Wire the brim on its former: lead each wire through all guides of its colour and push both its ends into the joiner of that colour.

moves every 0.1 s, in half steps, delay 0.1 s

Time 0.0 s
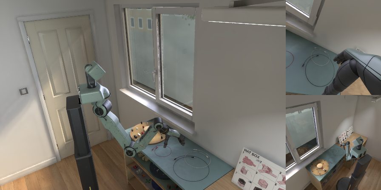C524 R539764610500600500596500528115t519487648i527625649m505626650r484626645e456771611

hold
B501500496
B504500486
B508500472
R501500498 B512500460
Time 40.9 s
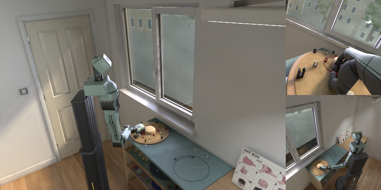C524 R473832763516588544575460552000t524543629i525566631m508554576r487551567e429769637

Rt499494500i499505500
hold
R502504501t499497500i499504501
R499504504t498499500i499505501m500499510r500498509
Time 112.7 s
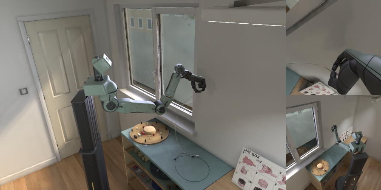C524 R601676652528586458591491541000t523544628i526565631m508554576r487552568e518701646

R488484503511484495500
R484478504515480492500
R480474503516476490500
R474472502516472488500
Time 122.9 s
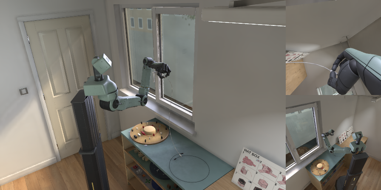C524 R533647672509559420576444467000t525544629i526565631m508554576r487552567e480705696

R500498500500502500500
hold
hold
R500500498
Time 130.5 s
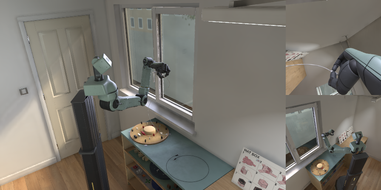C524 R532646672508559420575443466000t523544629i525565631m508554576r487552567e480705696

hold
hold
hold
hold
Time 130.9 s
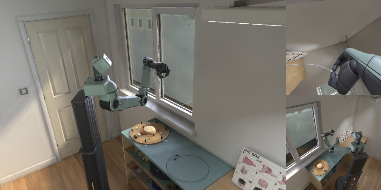C524 R532646672508559420575443466000t523544629i525565631m508554576r487552568e480705696

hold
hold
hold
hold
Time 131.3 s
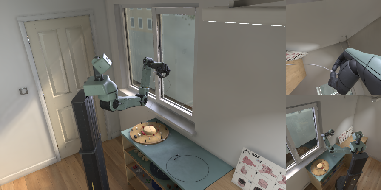C524 R532646672508559420575443466000t523544629i525565631m508554576r487552568e480705696

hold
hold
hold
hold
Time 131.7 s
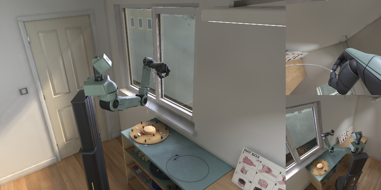C524 R532646672508559420575443466000t523544629i525565631m508554576r487552567e480705696

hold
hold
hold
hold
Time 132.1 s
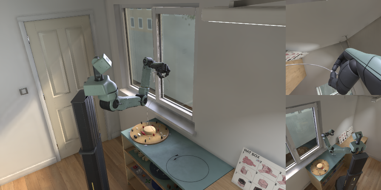C524 R532646672508559420575443466000t523544629i525565631m508554576r487552567e480705696

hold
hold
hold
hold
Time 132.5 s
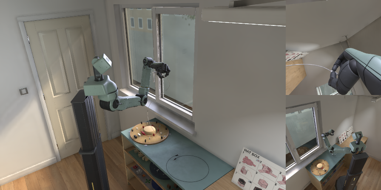C524 R532646672508559420575443466000t523544629i525565631m508554576r487552568e480705696

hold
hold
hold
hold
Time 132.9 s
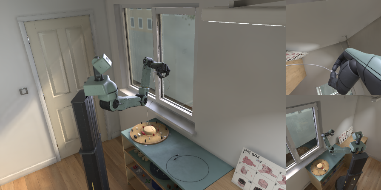C524 R532646672508559420575443466000t523544629i525565631m508554576r487552567e480705696

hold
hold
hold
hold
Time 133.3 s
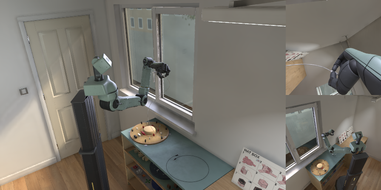C524 R532646672508559420575443466000t523544629i525565631m508554576r487552568e480705696

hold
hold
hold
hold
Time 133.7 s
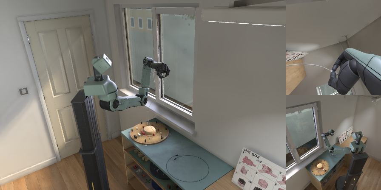C524 R532646672508559420575443466000t523544629i525565631m508554576r487552567e480705696

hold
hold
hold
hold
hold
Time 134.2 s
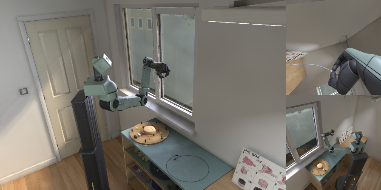C524 R532646672508559420575443466000t523544629i525565631m508554576r487552567e480705696

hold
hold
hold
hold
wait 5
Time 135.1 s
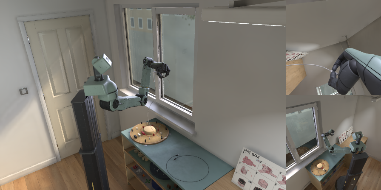C524 R532646672508559420575443466000t523544629i525565631m508554576r487552568e480705696

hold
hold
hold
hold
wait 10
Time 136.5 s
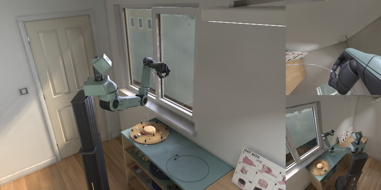C524 R532646672508559420575443466000t523544629i525565631m508554576r487552568e480705696

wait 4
R506504501500496502500t500516490
R515508502501492504500
R528516505503486505500
R541522508506478507500
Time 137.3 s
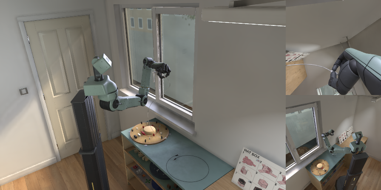C524 R533647672509559420576444468000t522544629i525565631m508554576r487552567e480705696

R554530511507470511500
R564536515507464513500
R566538519507462513500
R563538522509460512500
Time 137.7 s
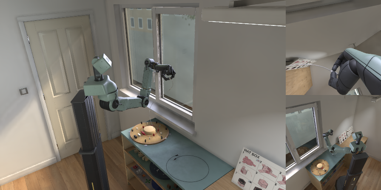C524 R545654675521564426586452483000t522544629i525565632m508554576r487552568e483707692

R558536525509458512500
R552536528509458510500
R545534530508458508500
R539532532508458508500
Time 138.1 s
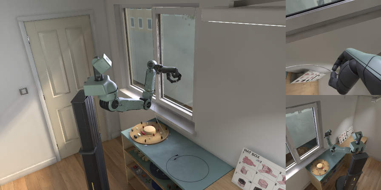C524 R559662681535570438592461507000t522544629i525565632m508554576r487552567e488710687

R533528533508458508500
R527526533506458509500
R519524534508458506500
R513522534507458504500
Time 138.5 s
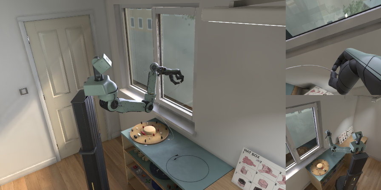C524 R567669689547576455588466534000t522544629i525565632m508554576r487552568e492714680

R506518533507458504500
R500518533507456504500
R494514532507456504500
R489512530507458502500
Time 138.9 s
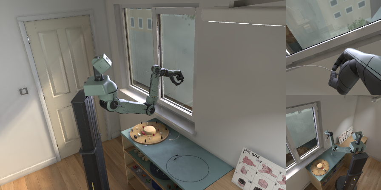C524 R569673696555579472576466555000t522544629i525565632m508554576r487552567e495717674

R482510527507458502500
R476508527507456502500
R469506524506456501500
R464506519506456501500
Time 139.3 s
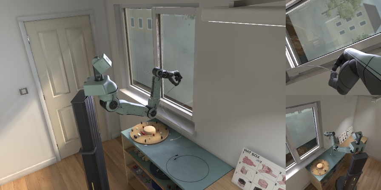C524 R567676704559580494555465575000t522544629i525565632m508554576r487552567e498720667

R458504514506456501500
R453502512506458499500
R447500509506458499500
R442500506506456499500
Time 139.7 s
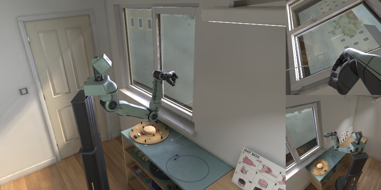C524 R557677710558579519525461589000t522544629i525565632m508554576r487552567e500724659

R440500500505456497500
R437498495507456496500
R432498490505456497500
R428500485505458497500
